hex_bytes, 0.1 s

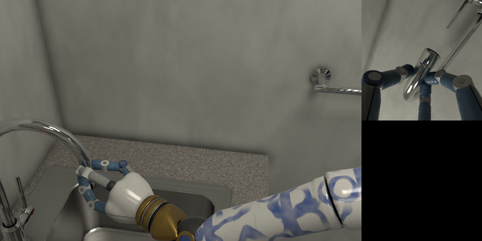R -177 538 575, -78 0 62, -62 -1 -78, 15, tips 0 -22 147, 6 10 142, -6 10 142. Camera 1696, 0 59 81, 100 1 0

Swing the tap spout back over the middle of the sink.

8018407DB865803801FFF800800800800800800800800800
